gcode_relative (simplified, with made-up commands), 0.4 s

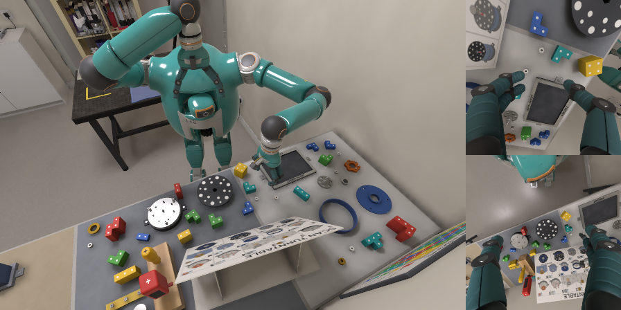R 303 29 401, 0 0 -100, 0 100 0, 126, tips 0 -75 146, 12 74 147, -12 74 147. L 468 241 144, -1 0 -100, -83 -56 1, 62, tips 0 41 146, 12 -37 147, -12 -37 147. Base. Camera 903 93 787, -64 4 -76, 9 100 -2

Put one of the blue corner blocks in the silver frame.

T2 G91 G1 X50.1 Y-59.2 Z-48.0 A-0.1 B0.1 C-12.9 S54.6
T2 M100 (thumb) 0.0 -3.9 -0.6
T2 M100 (index) 0.0 1.2 -0.5
T2 M100 (middle) 0.0 1.2 -0.5
